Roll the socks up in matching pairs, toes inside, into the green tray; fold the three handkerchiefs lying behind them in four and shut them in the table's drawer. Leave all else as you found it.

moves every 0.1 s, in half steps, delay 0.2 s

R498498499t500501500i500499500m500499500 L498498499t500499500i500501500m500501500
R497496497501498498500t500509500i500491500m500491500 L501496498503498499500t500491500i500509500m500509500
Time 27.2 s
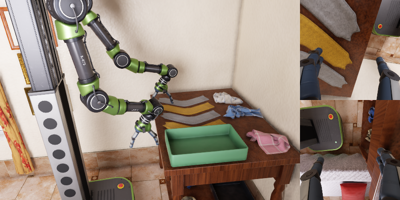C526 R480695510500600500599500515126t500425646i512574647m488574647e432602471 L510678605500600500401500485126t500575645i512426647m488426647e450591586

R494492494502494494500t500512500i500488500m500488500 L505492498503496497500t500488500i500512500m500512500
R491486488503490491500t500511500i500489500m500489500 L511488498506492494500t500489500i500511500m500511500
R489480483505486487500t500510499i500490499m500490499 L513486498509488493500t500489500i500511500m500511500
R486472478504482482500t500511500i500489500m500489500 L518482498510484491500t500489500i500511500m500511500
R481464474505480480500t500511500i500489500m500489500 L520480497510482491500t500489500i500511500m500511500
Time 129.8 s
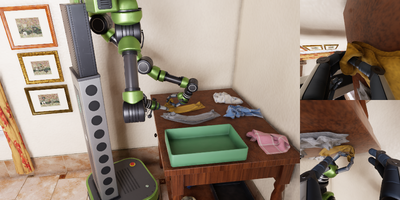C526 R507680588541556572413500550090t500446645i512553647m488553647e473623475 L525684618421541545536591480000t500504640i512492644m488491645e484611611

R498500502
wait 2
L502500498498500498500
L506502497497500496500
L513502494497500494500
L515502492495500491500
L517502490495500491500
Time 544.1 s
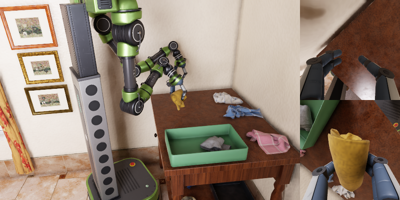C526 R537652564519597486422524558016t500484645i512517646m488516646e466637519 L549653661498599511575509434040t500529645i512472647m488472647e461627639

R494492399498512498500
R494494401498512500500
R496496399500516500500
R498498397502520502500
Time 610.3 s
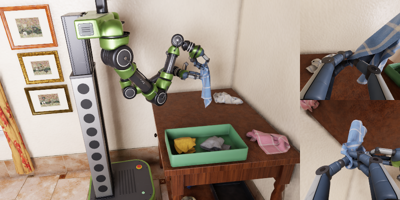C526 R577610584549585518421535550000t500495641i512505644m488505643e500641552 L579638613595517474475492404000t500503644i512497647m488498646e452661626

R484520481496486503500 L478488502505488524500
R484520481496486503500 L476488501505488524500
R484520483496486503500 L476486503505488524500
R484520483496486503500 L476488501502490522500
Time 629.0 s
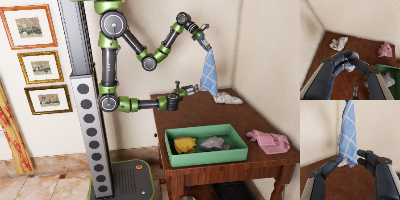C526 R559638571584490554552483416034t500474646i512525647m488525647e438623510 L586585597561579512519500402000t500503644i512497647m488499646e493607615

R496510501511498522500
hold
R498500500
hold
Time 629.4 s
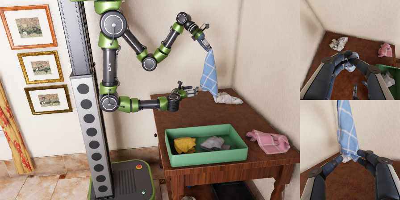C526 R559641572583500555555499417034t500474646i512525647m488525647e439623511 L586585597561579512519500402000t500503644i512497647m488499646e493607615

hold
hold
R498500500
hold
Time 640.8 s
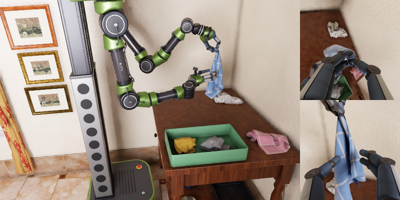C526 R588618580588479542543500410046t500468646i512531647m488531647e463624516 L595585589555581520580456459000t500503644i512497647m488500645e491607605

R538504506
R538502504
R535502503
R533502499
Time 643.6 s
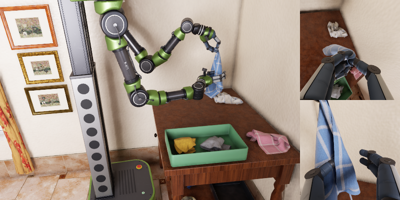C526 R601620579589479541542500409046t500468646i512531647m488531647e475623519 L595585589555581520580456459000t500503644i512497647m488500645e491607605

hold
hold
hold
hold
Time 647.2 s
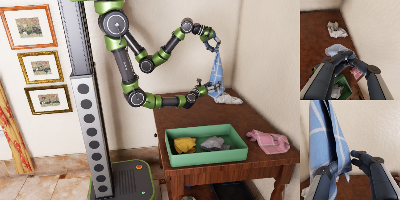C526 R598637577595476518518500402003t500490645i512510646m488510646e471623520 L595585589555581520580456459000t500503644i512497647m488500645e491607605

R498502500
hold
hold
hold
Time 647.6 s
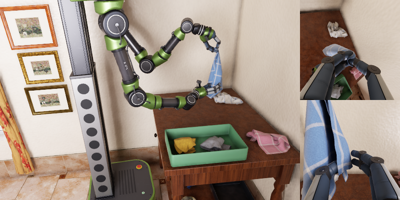C526 R598639576595476518518500402004t500489645i512511646m488510646e472623520 L595585589555581520580456459000t500503644i512497647m488500645e491607605

hold
Rm500501500
hold
hold
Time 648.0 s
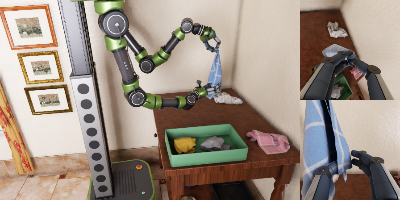C526 R598639576595476518518500402004t500489645i512511646m488510646e472623520 L595585589555581520580456459000t500503644i512497647m488500645e491607605

hold
hold
hold
hold
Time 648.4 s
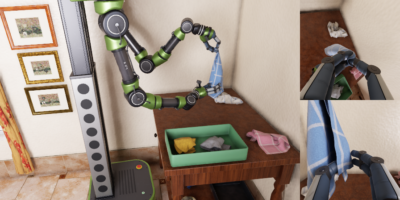C526 R598639576595476518518500402004t500489645i512511646m488511646e472623520 L595585589555581520580456459000t500503644i512497647m488500645e491607605

hold
hold
hold
hold
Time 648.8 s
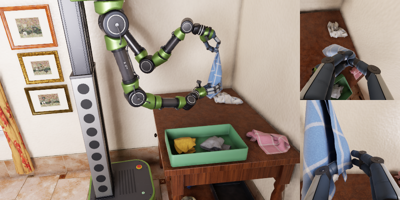C526 R598639576595476518518500402004t500489645i512511646m488511646e472623520 L595585589555581520580456459000t500503644i512497647m488500645e491607605

hold
hold
hold
hold
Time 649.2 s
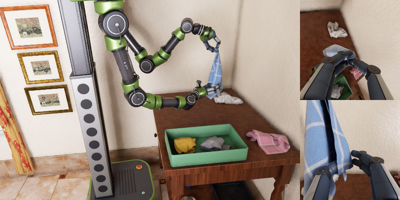C526 R598639576595476518518500402004t500489645i512511646m488511646e472623520 L595585589555581520580456459000t500503644i512497647m488500645e491607605

hold
hold
hold
hold
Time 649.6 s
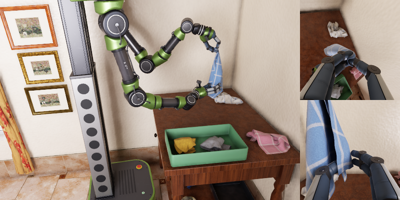C526 R598639576595476518518500402004t500489645i512511646m488511646e472623520 L595585589555581520580456459000t500503644i512497647m488500645e491607605

hold
hold
hold
hold
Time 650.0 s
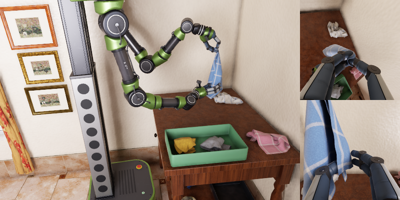C526 R598639576595476518518500402004t500489645i512511646m488511646e472623520 L595585589555581520580456459000t500503644i512497647m488500645e491607605

hold
hold
hold
hold
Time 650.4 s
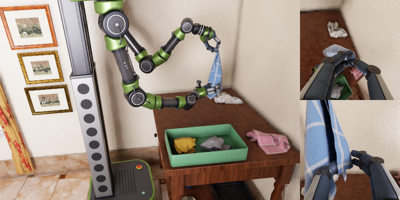C526 R598639576595476518518500402004t500489645i512511646m488511646e472623520 L595585589555581520580456459000t500503644i512497647m488500645e491607605

hold
hold
hold
R496500501
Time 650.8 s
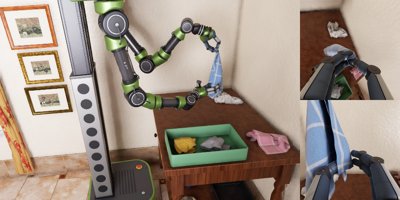C526 R598639576595476518518500402004t500489645i512511646m488511646e472623520 L595585589555581520580456459000t500503644i512497647m488500645e491607605

R494502501
R492504502t500499500i500501500
R490504502i500501500m500501500
R490504502t500499501i500500501m500500501
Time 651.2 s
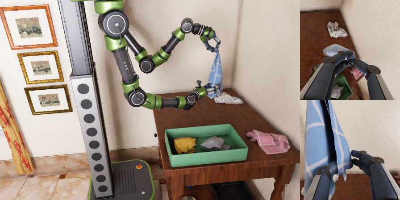C526 R598640576595476518518500402004t500489645i512511646m488511646e472623520 L595585589555581520580456459000t500503644i512497647m488500645e491607605

Rt500502500i500498500m500499500
Rt500506498i500495498m500496499
Rt500510496i500492497m500493497
Rt500510496i500492497m500492497
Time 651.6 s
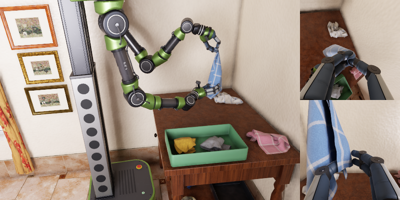C526 R596640577595476518518500402005t500489645i512511647m488511647e471623520 L595585589555581520580456459000t500503644i512497647m488500645e491607605

Rt500516491i500487494m500487494
Rt500524484i500480489m500479489
Ri500480489
hold
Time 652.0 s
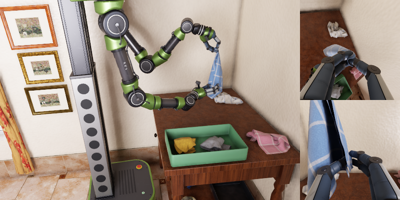C526 R596641577595476518518500402000t500495643i512506645m488507645e471623520 L595585589555581520580456459000t500503644i512497647m488500645e491607605

hold
hold
hold
hold
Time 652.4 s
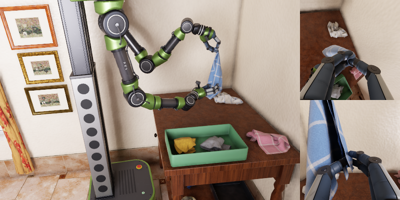C526 R596641577595476518518500402000t500496642i512504644m488506644e471623520 L595585589555581520580456459000t500503644i512497647m488500645e491607605

hold
hold
hold
hold
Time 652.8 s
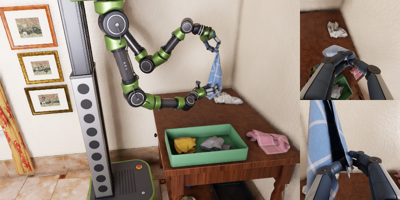C526 R596641577595476518518500402000t500496642i512504644m488506644e471623520 L595585589555581520580456459000t500503644i512497647m488500645e491607605

hold
hold
hold
hold
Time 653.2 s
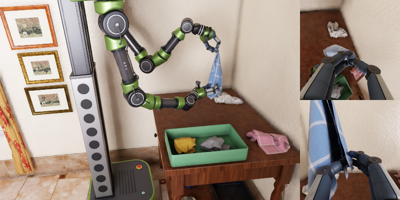C526 R596641577595476518518500402000t500496642i512504644m488506644e471623520 L595585589555581520580456459000t500503644i512497647m488500645e491607605

hold
hold
hold
hold
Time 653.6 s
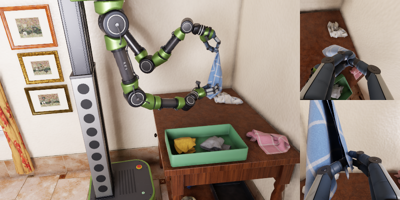C526 R596641577595476518518500402000t500496642i512504644m488506644e471623520 L595585589555581520580456459000t500503644i512497647m488500645e491607605

hold
hold
hold
hold
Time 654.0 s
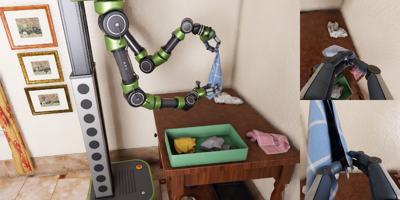C526 R596641577595476518518500402000t500496642i512504644m488506644e471623520 L595585589555581520580456459000t500503644i512497647m488500645e491607605

hold
hold
hold
hold
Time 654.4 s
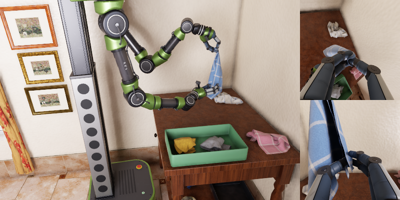C526 R596641577595476518518500402000t500496642i512504644m488506644e471623520 L595585589555581520580456459000t500503644i512497647m488500645e491607605

hold
hold
hold
hold
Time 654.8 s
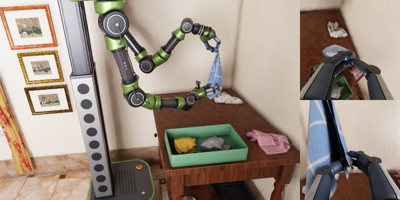C526 R596641577595476518518500402000t500496642i512504644m488506644e471623520 L595585589555581520580456459000t500503644i512497647m488500645e491607605

hold
hold
hold
hold
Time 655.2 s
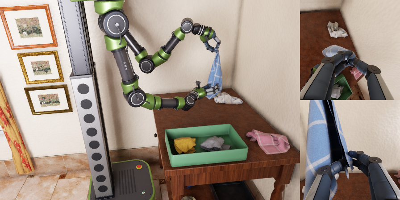C526 R596641577595476518518500402000t500496642i512504644m488506644e471623520 L595585589555581520580456459000t500503644i512497647m488500645e491607605

hold
hold
hold
hold
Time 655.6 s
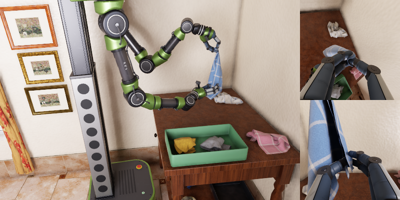C526 R596641577595476518518500402000t500496642i512504644m488506644e471623520 L595585589555581520580456459000t500503644i512497647m488500645e491607605

hold
hold
hold
hold
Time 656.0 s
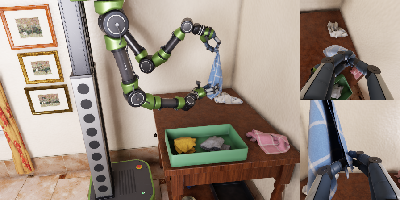C526 R596641577595476518518500402000t500496642i512504644m488506644e471623520 L595585589555581520580456459000t500503644i512497647m488500645e491607605

hold
hold
hold
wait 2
R496498499498500500500 L495500503502502500500
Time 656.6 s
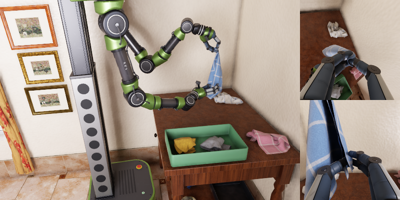C526 R596641577595476518518500402000t500496642i512504644m488506644e471623520 L595585589555581520580456459000t500503644i512497647m488500645e491607605

R493498495496500503500 L489502506502504500500
R489498494495500505500 L486504511504506501500
R486498491495500507500 L480506514506508501500
R481496490494498509500 L479506519508512500500
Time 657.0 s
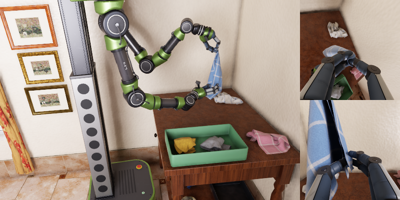C526 R596641576596477518519499402000t500496642i512504644m488506644e470623520 L594586589555581520579457457000t500503644i512497647m488500645e490608605

R479496488492498510500 L475508519510514500500
R477494488492498510500 L474510522513516501500
R476496484490498512500 L472512522513516501500
R474494485491498514500 L468516525513518503500
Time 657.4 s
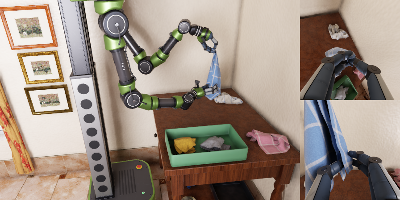C526 R594640575596482520519497402000t500497642i512504644m488506644e466624518 L591587592556580520577459451000t500503644i512497647m488500646e488610607

R474492481489498515500 L467516527515520501500
R472490481487498515500 L465518528515522503500
R470490482487498515500 L465518530516522501500
R470488484487498515500 L467520527517522503500
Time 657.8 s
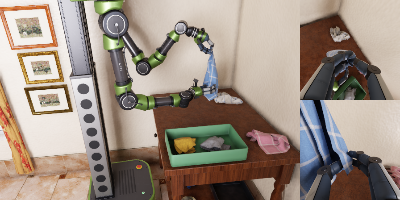C526 R590640572597490522521493403000t500497642i512504644m488506644e461625515 L587589595557579521572464441000t500503644i512498647m488500646e484612610

R470490484487498517500 L467520527517524503500
R472488483487498517500 L466520525517524503500
R472488483487498517500 L466522525517524503500
R472486483487498517500 L466522523517522503500
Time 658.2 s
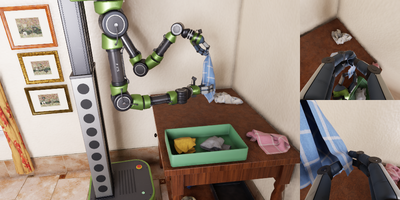C526 R586639570597500523523488404000t500497642i512504644m488506644e455625513 L582592600559578521564470429000t500503644i512498647m488499646e479615613

R470486484487500517500 L468522523517522503500
R470486486487500517500 L468522523517522503500
R471486488487498517500 L468522523515522503500
R473486487487498515500 L468522521515522503500
